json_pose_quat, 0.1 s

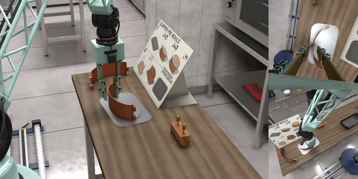R 599 -521 95, 1 -2 -100, 0 -100 2, 38. Base. Camera -766 -81 908, 81 -33 -49, -38 -93 0
{"arm": {"position": [0.599, -0.521, 0.095], "rotation": [0.012, 1.000, -0.002, 0.003], "gripper": 0.038}, "base": [0.000, 0.000, 0.000]}

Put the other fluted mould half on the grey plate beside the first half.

{"arm": {"position": [0.619, -0.525, 0.117], "rotation": [0.008, 0.998, -0.054, 0.000]}}
